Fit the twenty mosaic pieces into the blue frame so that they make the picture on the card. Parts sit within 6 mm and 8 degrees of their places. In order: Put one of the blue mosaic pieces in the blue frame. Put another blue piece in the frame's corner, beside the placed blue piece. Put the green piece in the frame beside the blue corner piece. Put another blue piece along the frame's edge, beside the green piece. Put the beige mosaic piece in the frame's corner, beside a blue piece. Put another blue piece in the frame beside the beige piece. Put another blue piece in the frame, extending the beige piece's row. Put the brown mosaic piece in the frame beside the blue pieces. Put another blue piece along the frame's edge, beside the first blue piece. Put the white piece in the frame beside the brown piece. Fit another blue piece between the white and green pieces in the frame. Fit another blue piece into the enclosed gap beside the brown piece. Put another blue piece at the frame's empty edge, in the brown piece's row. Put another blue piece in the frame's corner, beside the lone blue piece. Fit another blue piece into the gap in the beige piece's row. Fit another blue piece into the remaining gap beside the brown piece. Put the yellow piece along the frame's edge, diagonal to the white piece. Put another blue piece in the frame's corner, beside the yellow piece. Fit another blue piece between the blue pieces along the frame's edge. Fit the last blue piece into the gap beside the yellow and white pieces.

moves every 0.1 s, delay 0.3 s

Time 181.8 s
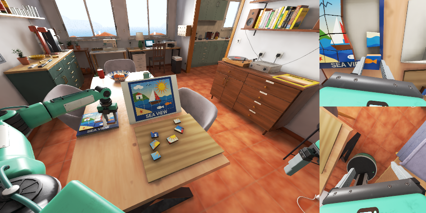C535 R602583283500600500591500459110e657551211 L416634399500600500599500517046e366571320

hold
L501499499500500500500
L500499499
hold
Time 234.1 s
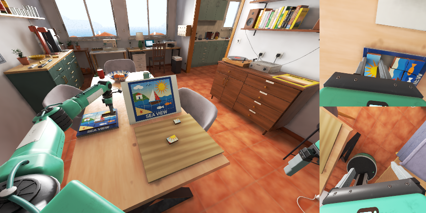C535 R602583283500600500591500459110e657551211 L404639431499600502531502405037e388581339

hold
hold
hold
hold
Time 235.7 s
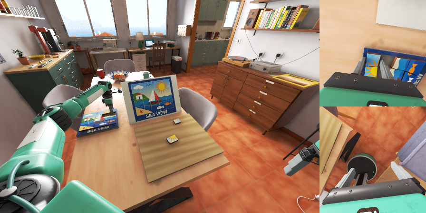C535 R602583283500600500591500459110e657551211 L404639431499600501531502405045e388581339

L511486461
L517491448500499500500
L523495440500498500500
L529498437
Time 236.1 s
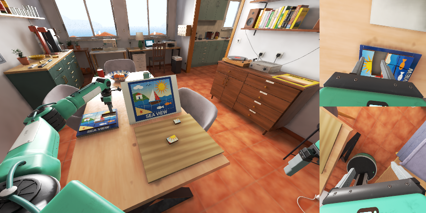C535 R602583283500600500591500459110e657551211 L407632422499600502531502405050e379578332

L533499438499499499500
L538500442499498499500
L543500445
L550500452499499500500e502500503
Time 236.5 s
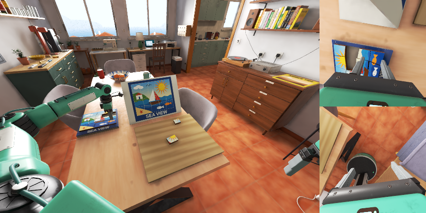C535 R602583283500600500591500459110e657551212 L417631400499600502533503406050e368575322

L555500459499499500500
L561499470499498499500
L566500479
L568499490500499499500
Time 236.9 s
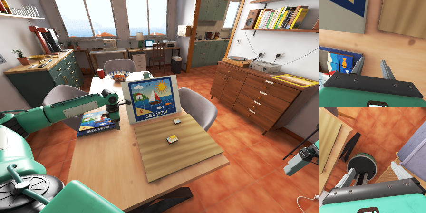C535 R602583284500600500591500459110e657551212 L439631377499600502535502406050e366573320

L569499499500499500500
L568499508500498500500
L567501515
L564501521500499499500
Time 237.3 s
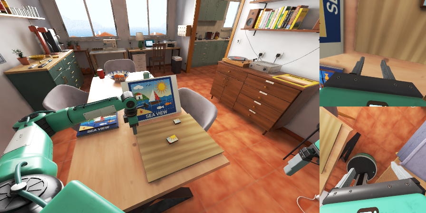C535 R602583284501600500591499459110e657551212 L464631372500600501537501407050e377582330

L562501526500498499500e564508526
L561503530e565502523
L560504533500499499500
L556504534500499499500
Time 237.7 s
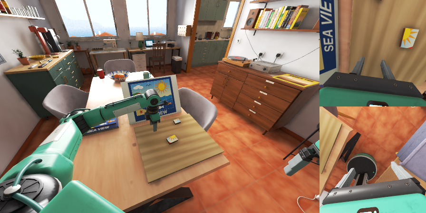C535 R602584283501600500591500459110e657551211 L496632381500600500540500408050e410591347

L551503533501499499500
L540502528501499499500
L529501522
L516500514501499499500
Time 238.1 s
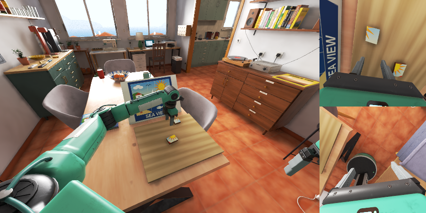C535 R602583283500600500591500459110e657551211 L518633393500600499541500409050e431590353

L507500507
L501500504
hold
hold
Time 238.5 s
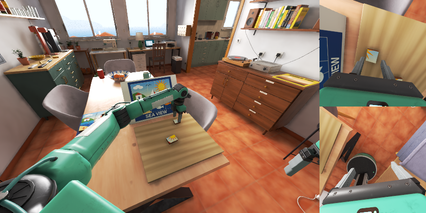C535 R602583283500600500591500459110e656551211 L529634401500600500542500409050e448588354

hold
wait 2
L497500500
hold
hold
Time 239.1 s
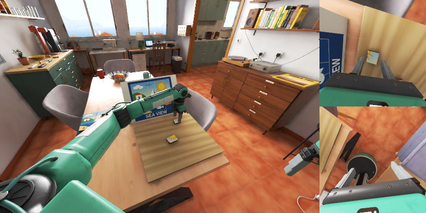C535 R602583283500600500591500459110e657551211 L529634402500600500542500409050e449588354

hold
L499502499
L498506499500500501500
L498510499
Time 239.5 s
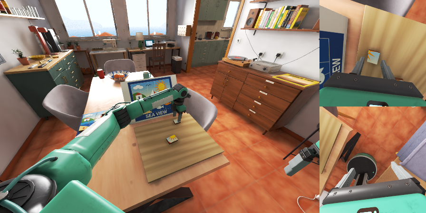C535 R602583283500600500591500459110e657551211 L529634402501600500542500409050e449588354

L499512499
L499511499
L498509499
hold
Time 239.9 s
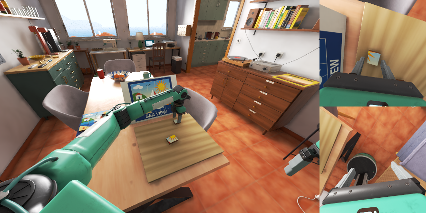C535 R602583283500600500591500459110e657551211 L528638402499600500542501409050e449589354

L499501500
hold
L499499499501500500474
L499499499
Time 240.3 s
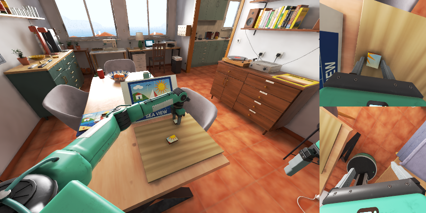C535 R602583283500600500591500459110e657551211 L528641402500600500542501409050e449591353

hold
hold
hold
hold
L499494500
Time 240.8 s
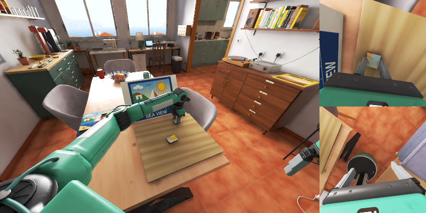C535 R602583283500600500591500459110e657551211 L528641402499600501542501409036e449591353

L499487500
L499480499
L497477498e501488504
L491480494500496500500e492491503
L482484487500492500500
L467491476500485500500
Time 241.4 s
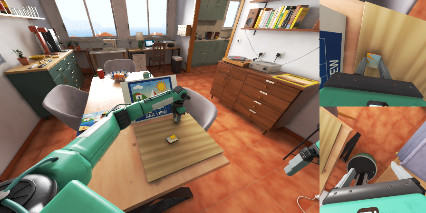C535 R602583283500600500591500459110e657551211 L528637402499600501542501409036e449589354

L454495468499478499500
L445498464499475499500
L441499464499474500500
L440500465499473501500e439505481
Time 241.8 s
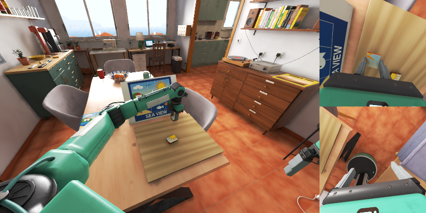C535 R602584283500600500591500459110e656551211 L521630397499600502553502415036e438588354

L438500467499472500500e437500477
L437500470500473500500e437496473
L435500474500473500500
L434500480499473500500
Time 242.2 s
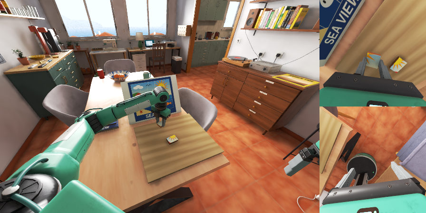C535 R602584283500600500591500459110e657551211 L494630380500600501584501446036e405593345

L433500486499473500500
L432500494499473500500
L432500502500473500500
L435500515500475500500
